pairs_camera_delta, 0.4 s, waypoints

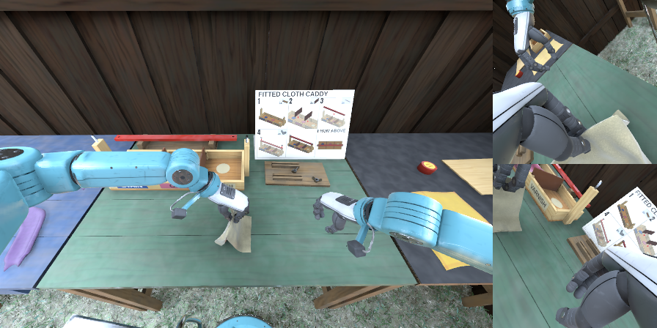R 216 161 491, 0 71 71, -35 -66 66, 25, tips 15 27 125, 21 66 125, 4 67 125. L -33 158 514, 0 70 71, -100 -2 2, 1, tips 14 -35 125, 20 -50 125, 5 -51 126. Base. Head 8 45. Camera 1375, 0 -70 -71

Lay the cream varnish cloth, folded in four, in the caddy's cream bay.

R: position x=+0 y=+0 z=+0 grip=-1 thumb thumb_x=+0 thumb_y=+0 thumb_z=+0 index index_x=+1 index_y=+0 index_z=+0 middle middle_x=+0 middle_y=-1 middle_z=+0 | L: position x=+0 y=-31 z=-31 rotation rx=-0.2 ry=+0.0 rz=+0.1 grip=-1 thumb thumb_x=+3 thumb_y=-18 thumb_z=-6 index index_x=-1 index_y=+10 index_z=-4 middle middle_x=+0 middle_y=+4 middle_z=-3 | base forward=+0 left=+0 turn_left=+0.0 | head pan=-0.1 tilt=+0.0
